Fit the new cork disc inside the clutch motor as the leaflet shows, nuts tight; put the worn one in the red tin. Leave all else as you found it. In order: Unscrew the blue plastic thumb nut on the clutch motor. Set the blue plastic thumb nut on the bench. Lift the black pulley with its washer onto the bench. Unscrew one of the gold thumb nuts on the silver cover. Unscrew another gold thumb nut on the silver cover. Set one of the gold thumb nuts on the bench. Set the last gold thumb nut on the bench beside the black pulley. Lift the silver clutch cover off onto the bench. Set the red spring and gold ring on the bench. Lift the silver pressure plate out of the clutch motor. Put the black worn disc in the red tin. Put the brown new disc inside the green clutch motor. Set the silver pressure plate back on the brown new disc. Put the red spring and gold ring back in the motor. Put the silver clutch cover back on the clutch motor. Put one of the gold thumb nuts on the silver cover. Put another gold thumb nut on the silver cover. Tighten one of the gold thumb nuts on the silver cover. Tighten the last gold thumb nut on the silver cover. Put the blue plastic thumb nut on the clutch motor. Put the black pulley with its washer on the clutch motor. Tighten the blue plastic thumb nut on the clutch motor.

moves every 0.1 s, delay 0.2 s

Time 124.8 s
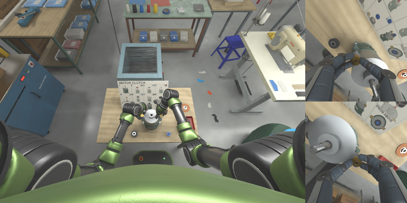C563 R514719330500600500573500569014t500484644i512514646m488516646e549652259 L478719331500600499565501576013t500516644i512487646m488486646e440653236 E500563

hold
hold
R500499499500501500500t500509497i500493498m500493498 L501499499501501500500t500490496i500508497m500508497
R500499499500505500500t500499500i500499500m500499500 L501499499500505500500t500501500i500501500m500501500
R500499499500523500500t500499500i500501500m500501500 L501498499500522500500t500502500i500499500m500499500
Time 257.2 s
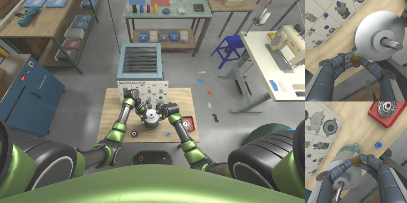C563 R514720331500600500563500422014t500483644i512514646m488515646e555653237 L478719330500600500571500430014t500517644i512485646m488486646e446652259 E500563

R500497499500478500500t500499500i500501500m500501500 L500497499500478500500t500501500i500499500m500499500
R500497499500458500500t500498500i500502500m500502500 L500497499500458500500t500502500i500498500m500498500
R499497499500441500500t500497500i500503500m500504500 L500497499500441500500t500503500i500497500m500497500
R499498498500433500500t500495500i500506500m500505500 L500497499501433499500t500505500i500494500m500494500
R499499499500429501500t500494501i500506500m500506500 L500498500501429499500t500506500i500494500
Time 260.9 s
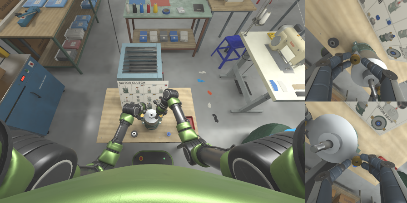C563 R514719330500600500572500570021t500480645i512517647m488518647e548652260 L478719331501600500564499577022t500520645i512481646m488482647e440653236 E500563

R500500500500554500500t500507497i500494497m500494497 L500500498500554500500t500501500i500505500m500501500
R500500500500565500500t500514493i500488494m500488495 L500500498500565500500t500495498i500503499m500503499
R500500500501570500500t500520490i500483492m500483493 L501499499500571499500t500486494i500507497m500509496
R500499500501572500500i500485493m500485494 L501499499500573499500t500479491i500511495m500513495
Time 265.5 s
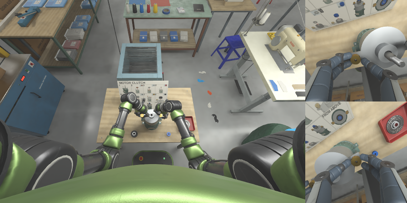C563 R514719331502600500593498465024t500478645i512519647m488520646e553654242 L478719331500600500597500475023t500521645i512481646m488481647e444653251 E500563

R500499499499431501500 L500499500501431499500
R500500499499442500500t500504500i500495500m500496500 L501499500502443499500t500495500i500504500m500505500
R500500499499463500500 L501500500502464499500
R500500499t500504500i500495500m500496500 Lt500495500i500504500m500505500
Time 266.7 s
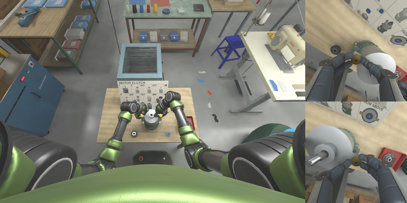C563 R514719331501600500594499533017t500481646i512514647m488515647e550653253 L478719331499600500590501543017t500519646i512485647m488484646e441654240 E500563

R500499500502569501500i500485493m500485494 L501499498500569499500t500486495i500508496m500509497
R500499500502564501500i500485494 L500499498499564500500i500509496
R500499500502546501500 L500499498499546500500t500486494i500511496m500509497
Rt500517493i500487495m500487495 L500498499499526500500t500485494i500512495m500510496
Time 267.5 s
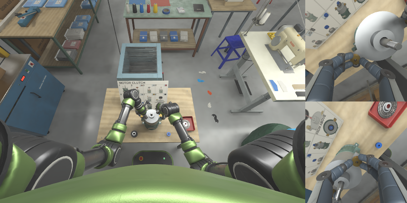C563 R514720331500600500564499423013t500484644i512514646m488515646e555653237 L478719330500600500571500430014t500516645i512485646m488485646e446652259 E500563

Lm500513495
Li500515494
Lt500483493
Lm500514495
Li500516494
Lt500482492i500516493m500514494
L500500499
Lm500515494
Lt500481492i500517493
hold
R500500500500499500500t500507498i500494498m500494498 Lt500489496i500510497m500509497
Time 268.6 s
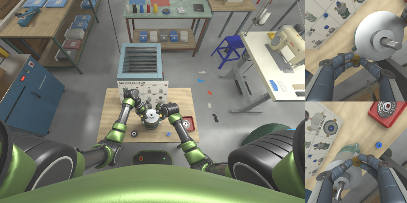C563 R514719331500600500563500422013t500484644i512514646m488515646e555653237 L478719330500600500571500430013t500516645i512486646m488486646e446652259 E500563

Rt500501500i500499500m500499500 L500499499500499500500t500499500i500501500m500501500
R500500499500489500500t500499500i500501500m500501500 L500499499500489500500t500501500i500499500m500499500
R500499499500470500500t500498500i500502500m500502500 L500499500500470500500t500502500i500498500m500498500
R500499498500451500500t500497500i500503500m500504500 L501499500500451500500t500503499i500497499m500497499
R499498499500437500500t500495500i500507500m500506500 L501498500500437500500t500506500i500493500m500494500
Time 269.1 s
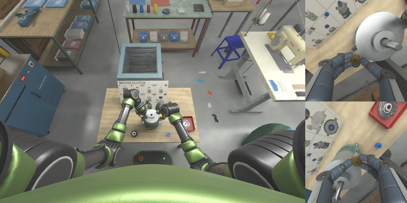C563 R514719331501600500568500426017t500482645i512515647m488516646e555653238 L478719331500600500575500434017t500518645i512484647m488484647e446652259 E500563

R499498498500431500500t500494500m500506500 L500498499500431500500t500506500i500493500m500494500
R499498499500428501500t500494500m500503500 L500498499501429499500t500504500i500495500
R499499499499428501500t500498500 L500499499501429499500t500501500i500498500
R500499499499430501500t500501500 L500499500501431499500
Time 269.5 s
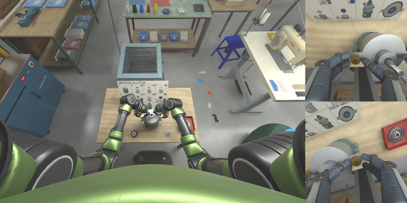C563 R514719331502600500599498486029t500476645i512521647m488522646e552654244 L478719331499600499600501498029t500524645i512478647m488478646e443653249 E500563

R500499499499436500500t500503500i500495499m500496500 L500500501501436499500t500497500i500504500m500504500
R500500499499455500500t500504500i500494499m500495500 L501500501502455499500t500496500i500505500m500505500
R500501499t500504501m500495500 Lt500496500i500505500
Rt500504500i500496500m500495500 L501500499501492500500t500496500i500505500m500505500
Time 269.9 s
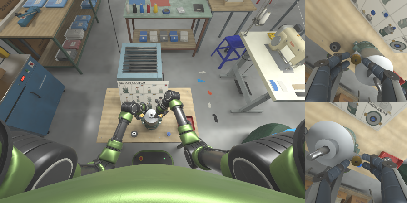C563 R514719331500600501580499560027t500477645i512520647m488521647e549653257 L478719331500600499573501568027t500523645i512478647m488479646e440653238 E500563

R500500499500502500500t500504500i500496500m500495500 L501500498500502500500t500496500i500505500m500501500
R500500499500521500500t500505500i500496500m500495500 L500500498500521500500t500496500i500505500m500499500
R500500499500541500500i500496500m500500499 L500500498500541500500t500496500i500501500
R500500499500558500500t500505498i500497499m500495498 L501500498500558500500t500496499i500504499m500504499
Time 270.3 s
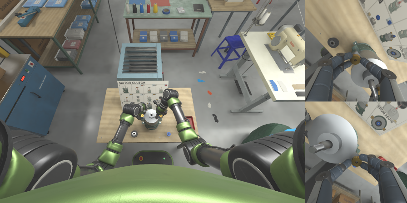C563 R514720331500600500573500568018t500481645i512516646m488516647e548652260 L478719331500600500565499576018t500518645i512484647m488482647e440653236 E500563

R500500499501567500500t500512494i500491496m500489495 L501500498500567500500t500489496i500508497m500510497
R500500500501571500500t500520490i500486493m500483493 L501500498500571500500t500482492i500514494m500516495
R500499500501572500500i500486494m500484494 L500499498500573500500t500480490i500515493m500515494
R500498500501570501500 L500499498500571500500t500480490i500516493m500515494
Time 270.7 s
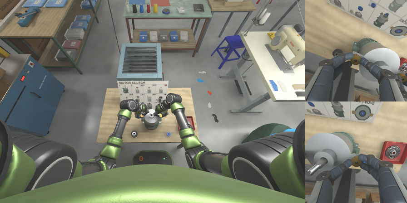C563 R514720331501600500599499511014t500483645i512513646m488515646e551653251 L478719331499600500597500523015t500517645i512486646m488484646e442654241 E500563

R500498500502567501500 L500499498500568500500t500483492i500514494m500513495
R500498500502554501500t500510496i500493497m500492497 L500499498499554500500t500491497i500507498m500507498
Rt500499500i500499500m500500499 Lt500500501i500501500m500501500
R499498499502503500500t500498500i500501500m500501500 L500498499499502500500t500502500i500499500m500499500
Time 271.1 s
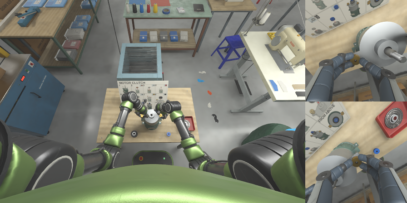C563 R514720331501600498578498437013t500483644i512513645m488514646e554654240 L478720330500600501584501446013t500516644i512486646m488485646e444653254 E500563

R499498499501473500500t500497500i500502500m500502500 L500498499500472500500t500503500i500498500m500498500
R499498499500450500500t500497500i500503500m500503500 L500498499500450500500t500504499i500497499m500497499
R499497499500436500500t500497500i500503500m500504500 L500498500500437499500t500505500i500493499m500495499
R499498499500430500500 L500498500500430499500i500493500m500496500
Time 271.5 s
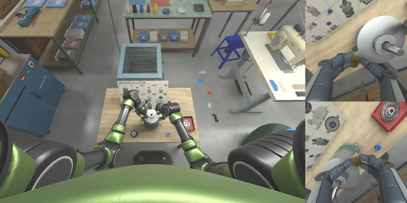C563 R514720331501600500577499436019t500481644i512516646m488517646e554653238 L478719331500600501584501445019t500519645i512484647m488482647e445653257 E500563

R499498499500428501500i500504500m500503500 L500499500500428499500t500503501m500497501
R500499499500428501500t500499500i500504500m500503500 L500499500501428499500
R500499499499430501500 L500499500501430499500i500499500m500499500
R500499498499437500500t500503501i500496501m500496501 L500499500502437499500t500496500i500504500m500505500
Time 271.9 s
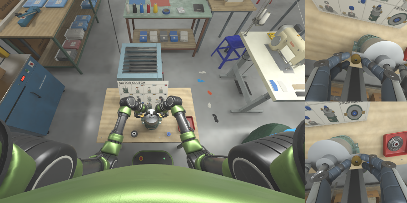C563 R514719331501600501600499509025t500478645i512519646m488520646e552654247 L478719331499600499598501520029t500523645i512477646m488478647e443654246 E500563

R500500498499457500500t500503501i500496500m500496500 L501499501502457499500
Rt500503501i500496500m500495500 L501500500t500495500i500504500m500505500
R501501499t500504500i500495500m500495500 Lt500496500i500504500m500505500
R500500500500504500500t500505500i500495500m500495500 L501500498500504500500t500496500i500504500m500501500
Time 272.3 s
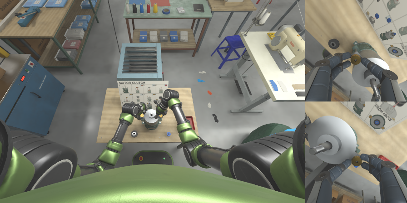C563 R514719330500600501574499568021t500480645i512518647m488519647e549652259 L478719331500600500566500575023t500520645i512480646m488481647e440653237 E500563

R500500500500523500500t500505500i500495500m500495500 L501500499500523501500t500496500i500504500
R500500500500543500500t500505498i500497498m500496498 L500500499500543501500t500501500i500504500
R500500500500559500500t500513494i500491496m500490496 L500500498500559500500i500505500
R500500500500568500500t500520490i500486494m500485493 L501499498500567499500t500495498i500502499m500504499
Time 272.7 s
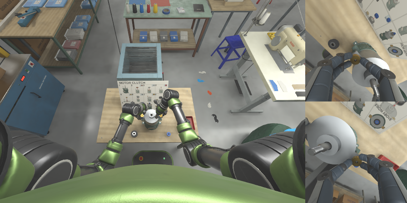C563 R514720331500600500580499560016t500482646i512515647m488516647e549652259 L478719331500600500573500568017t500517646i512483647m488482647e440653237 E500563

R500500500501571500500t500521490i500486494 L501499498500571499500t500485495i500506498m500510497
R500499500501572500500i500486494m500485493 L501499499500572499500t500483494i500507497m500511496
R501499500502570501500 L501499498500571499500t500487496i500506498m500507498
R501499500502567501500m500485494 L500498498500567500500t500486495i500508497m500509497
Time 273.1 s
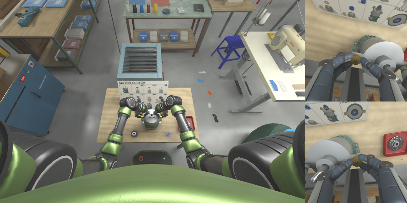C563 R514720331502600499599498489013t500484645i512514646m488514646e552653248 L478720331500600500600500500015t500517645i512485646m488485646e443654245 E500563

R500498500502552501500 L500498498500552500500t500485494i500510496m500510496
R500498500502532501500 L500498499499532500500t500483492i500512495m500513495
Lt500482492i500513495
R500498499501504500500 Lm500514494
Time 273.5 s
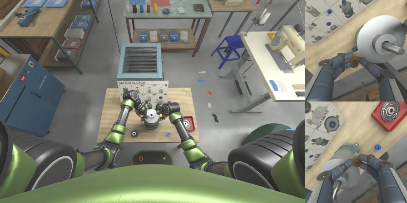C563 R514720331501600499568499427013t500484645i512514646m488515646e554653238 L478719330500600501576500435014t500516645i512485646m488484646e445653257 E500563

Li500514494
hold
hold
hold
hold
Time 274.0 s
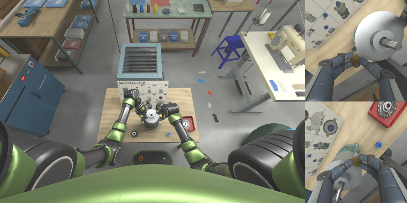C563 R514720331500600500563500422013t500484644i512514646m488515646e555653237 L478719330500600500571500430014t500516645i512485646m488485646e446652259 E500563

hold
R500497499t500514494i500490496m500489495 L500498500501499500500t500487495i500510496m500510496
R500497499500496500500t500504499i500497499m500497499 L500497499501495500500t500496499i500503499m500503499
R500497499500478500500t500499500i500501500m500501500 L500497500501478500500t500501500i500499500m500499500
R500497499500458500500t500498500i500502500m500502500 L500497500500458500500t500502500i500498500m500498500
R500497498500441500500t500497500i500503500m500503500 L500497500500441500500t500503500i500496500m500497500
R499498498500433500500t500496500i500505500m500505500 L500498499500433499500t500504500i500495500m500496500
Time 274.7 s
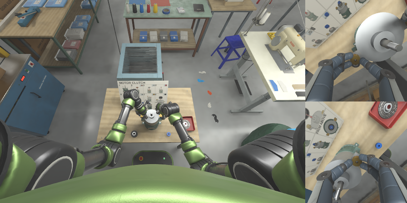C563 R514720331501600500568499427016t500483645i512515646m488516646e555653237 L478719330500600501576500435016t500517645i512485646m488483647e445652258 E500563

R499498499500429501500t500495500i500505500m500506500 L500499499500430499500t500506500i500494500m500495500
R499499499500428501500t500495500i500504500m500504500 L500499499500429499500t500504500
R500499499499429501500t500498500i500503500 L500500499500430499500
R500500498499431500500i500500501m500499500 L500500499501432500500t500499500i500501500m500501500
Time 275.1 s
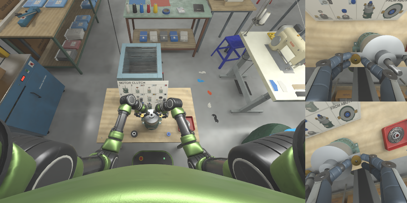C563 R514719331501600500599499488025t500478645i512520646m488521646e552654246 L478719331500600500600500500025t500522645i512480646m488479647e443654247 E500563

R500500498499446500500t500504500i500496500m500495500 L501500500502447499500t500495500i500505500m500505500
R500500498499468500500 L501500500502468499500
R500500499t500504500i500495500m500495500 Lt500495500i500505500m500505500
Rt500504500i500495500m500495500 L500500498500497500500t500495500i500505500m500505500
